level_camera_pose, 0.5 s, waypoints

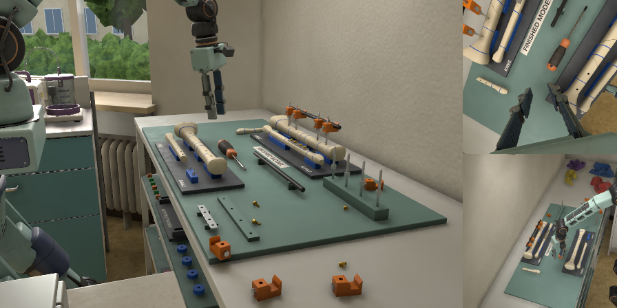R -45 235 1210, 13 99 5, -47 10 -88, 40. Base. Camera 357, 0 29 96, 100 0 0
R489559552513599505453510412040 B500500500

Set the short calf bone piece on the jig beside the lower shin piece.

R511561580525596510524504403040
